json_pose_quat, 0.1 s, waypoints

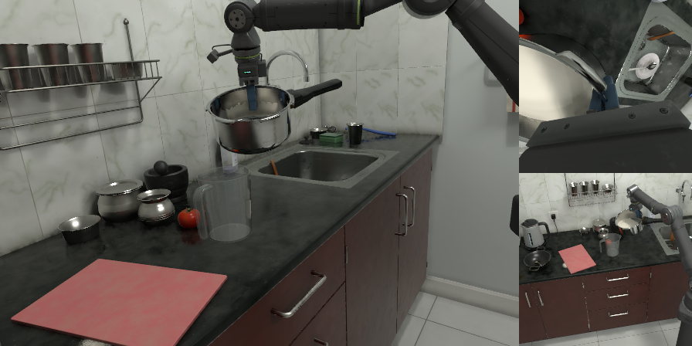R 647 -371 427, -6 -28 -96, -16 -95 28, 3. Camera 769 630 528, -12 -95 -28, -99 15 -8
{"arm": {"position": [0.647, -0.371, 0.427], "rotation": [0.142, 0.986, -0.084, -0.019], "gripper": 0.003}}

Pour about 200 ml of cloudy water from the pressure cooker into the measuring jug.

{"arm": {"position": [0.690, -0.357, 0.451], "rotation": [0.213, 0.966, -0.140, -0.040], "gripper": 0.000}}
